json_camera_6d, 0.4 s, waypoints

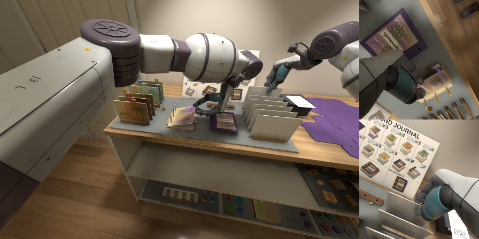R 420 -146 623, -16 73 67, 19 -64 74, 0, tips 22 48 153, 31 66 155, 6 67 154. L 85 -55 620, -91 19 37, -37 -78 -50, 10, tips 22 -43 153, 29 -73 155, 6 -74 154. Base. Camera 416, 0 -79 -61
{"right": {"position": [0.420, -0.146, 0.623], "rotation": [-0.969, -0.243, 0.034, 0.187, -0.641, 0.744], "gripper": 0.000, "thumb": [0.022, 0.048, 0.153], "index": [0.031, 0.066, 0.155], "middle": [0.006, 0.067, 0.154]}, "left": {"position": [0.085, -0.055, 0.620], "rotation": [-0.191, 0.593, -0.782, -0.368, -0.782, -0.503], "gripper": 0.010, "thumb": [0.022, -0.043, 0.153], "index": [0.029, -0.073, 0.155], "middle": [0.006, -0.074, 0.154]}, "base": [0.000, 0.000, 0.000]}

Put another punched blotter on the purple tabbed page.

{"right": {"position": [0.413, -0.222, 0.563], "rotation": [-0.961, -0.273, 0.042, 0.209, -0.622, 0.754], "gripper": 0.000, "thumb": [0.023, 0.060, 0.149], "index": [0.030, 0.058, 0.152], "middle": [0.007, 0.064, 0.153]}, "left": {"position": [0.102, -0.075, 0.610], "rotation": [-0.128, 0.630, -0.766, -0.507, -0.706, -0.495], "gripper": 0.012, "thumb": [0.022, -0.042, 0.153], "index": [0.029, -0.074, 0.154], "middle": [0.006, -0.075, 0.154]}, "base": [0.000, 0.000, 0.000]}
